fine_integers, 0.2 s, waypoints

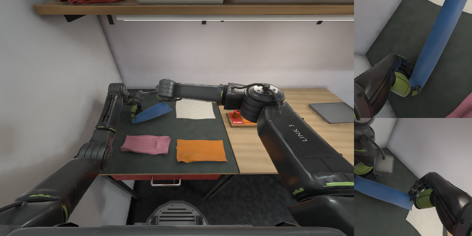R 613 85 969, 19 5 -98, 95 23 20, 0, tips 16 46 121, 21 55 125, 4 55 124, -12 53 121, -27 54 109. L 607 244 853, -29 7 -95, -92 24 30, 42, tips 15 -19 124, 21 -75 125, 4 -75 125, -13 -76 122, -28 -78 109. Base. Head 0 49. Camera 103 1 1414, 66 0 -75, 0 -100 0
61304,8454,96922,18625,23672,2366,0,1556,4642,12097,2103,5526,12465,362,5511,12446,-1227,5252,12127,-2722,5421,10950,60677,24360,85297,17972,-23139,-3491,4170,1470,-1850,12411,2120,-7498,12525,363,-7542,12518,-1258,-7594,12169,-2797,-7781,10906,0,0,0,-10,8498

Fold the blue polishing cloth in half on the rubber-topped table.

61323,8439,96916,18628,23672,2363,46,1604,5113,11907,2029,5123,12281,390,5349,12380,-1228,5291,12129,-2720,5416,10950,60626,24263,85048,17971,-23139,-3486,4192,1478,-1825,12412,2113,-7431,12521,369,-7461,12511,-1255,-7608,12169,-2791,-7801,10905,-16,-1,0,-16,8497
